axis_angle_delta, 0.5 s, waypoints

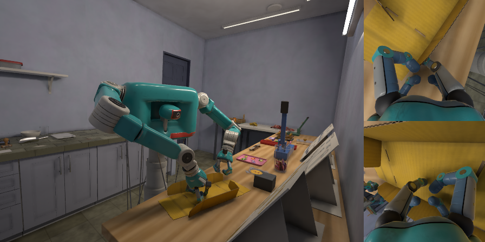R 410 22 14, 4 52 -85, -73 -57 -38, 6, tips 0 0 123, 20 0 91, 0 19 91, -20 0 91. L 340 187 28, 20 -50 -84, -22 -86 46, 5, tips 0 0 123, 19 0 91, 0 -19 91, -19 0 91. Base. Camera 909 -446 399, -82 56 -13, 55 83 5

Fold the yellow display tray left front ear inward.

right position: -0.1 -0.3 -0.8; rotation: -0.86 0.51 -0.04 0.9; gripper: 0.7; thumb: 0.0 0.0 0.1; index: 0.0 0.0 0.0; middle: 0.0 0.0 0.0; ring: 0.0 0.0 0.0
left position: 4.2 -3.3 1.1; rotation: 0.28 0.70 0.66 14.9; gripper: 0.6; thumb: 0.0 0.0 0.0; index: 0.0 0.0 0.0; middle: 0.0 0.0 0.0; ring: 0.0 0.0 0.0
base: 0.0 0.0 0.0
